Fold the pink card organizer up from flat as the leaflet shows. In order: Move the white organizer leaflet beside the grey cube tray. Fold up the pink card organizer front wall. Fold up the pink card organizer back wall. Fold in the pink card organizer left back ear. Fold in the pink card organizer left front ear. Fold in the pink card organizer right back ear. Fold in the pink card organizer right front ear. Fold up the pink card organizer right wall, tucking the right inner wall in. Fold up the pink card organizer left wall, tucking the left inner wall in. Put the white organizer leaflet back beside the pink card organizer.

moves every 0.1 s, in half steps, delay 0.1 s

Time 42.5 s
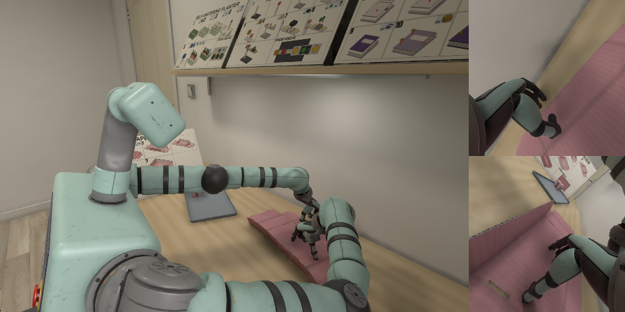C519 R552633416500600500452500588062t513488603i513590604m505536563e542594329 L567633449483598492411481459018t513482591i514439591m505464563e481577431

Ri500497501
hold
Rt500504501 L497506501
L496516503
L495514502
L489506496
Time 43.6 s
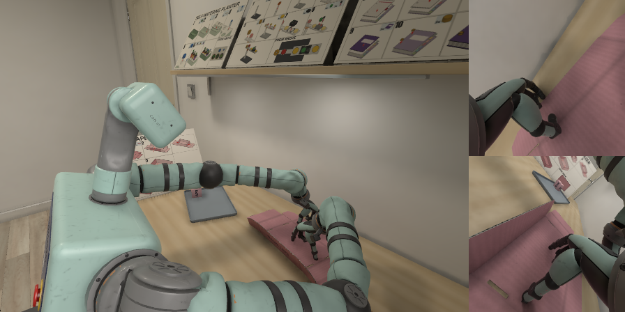C519 R552633416500600500452500588063t513488603i513590603m505536563e542594329 L564634448484598493410482459021t513482591i513433592m505464563e476578443

L495494502i500509499
Rt499506502i499494502 L496490503i501511498
L495488502i501512497
Rt499507502 L494486499i502513497
L494484499i502514496e499486506
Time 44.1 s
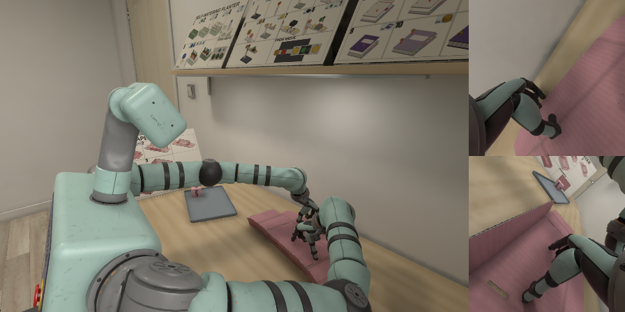C519 R552633417500600500452500588062t513488603i513590604m505536563e542594329 L563632448483598492410482460022t513482591i513432593m505464563e476577445

L490482497i502515495
Rt498507502 L489482496i502516495
R501530498 L485482494i502516494
L481482492i502516495
Rt498508502i498494501 L484488491i502515495
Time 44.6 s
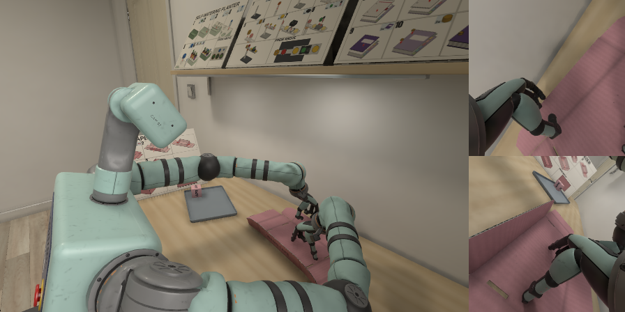C519 R552633417500600500452500588062t513489603i514590604m505536563e542594329 L562626447484598492411482459020t513482591i513436591m505464563e474573449

hold
Rt499508502 Li500503501
Ri499493502 Li498493504
Rt500508502i499492502 Li498490504
hold
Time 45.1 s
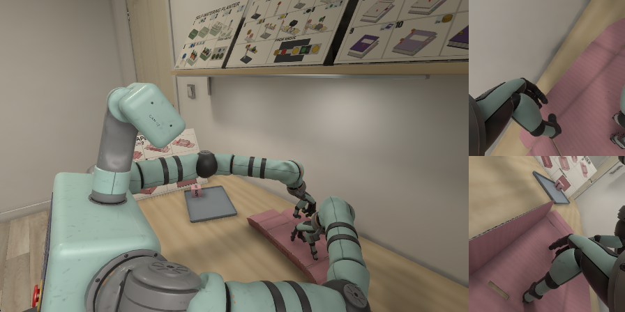C519 R552633416500600500452500588062t512489603i513590603m505536563e542594329 L559625446483598492411481459014t513482591i515447589m505464563e472572451

Ri499491502
Rt500509503i499490503 L501502503
Ri499488503 L501504503
Ri499486504
Ri499485504
